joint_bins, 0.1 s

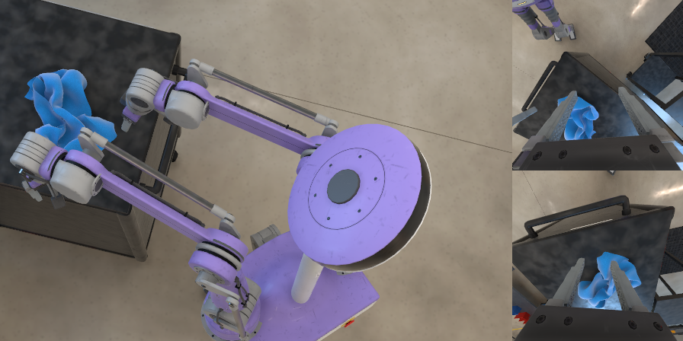R joints -36 19 80 -5 71 10, 456 162 1077, 17 12 -98, -45 89 3, 50. L joints 32 5 69 4 83 -32, 367 401 1159, 0 0 -100, 0 100 0, 80. Torso joints 282. Camera -129 363 2676, 19 -24 -95, -53 -84 10

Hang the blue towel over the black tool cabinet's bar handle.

127 131 135 130 122 116 159 128 128 128 128 128 128 255 128
